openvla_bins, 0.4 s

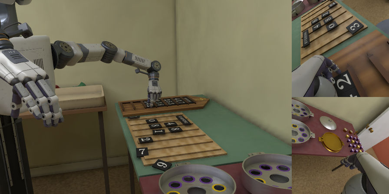R -225 37 569, 5 97 25, 90 6 -43, 96, tips 15 -12 123, 21 106 124, 4 106 125, -13 107 122, -28 104 102. L 25 37 1677, -15 93 34, -20 -36 91, 38, tips 15 -11 124, 15 -84 126, 6 -44 74, -10 -40 66, -21 -39 60. Base. Camera 488, -5 -97 -25

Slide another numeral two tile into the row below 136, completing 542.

128 128 128 128 128 128 255 128 128 128 128 128 128 128 128 128 128 128 128 128 128 128 122 119 106 127 158 130 115 128 132 128 128 125 128 128 128 128 128 128 128 128 128 128 128 128 128
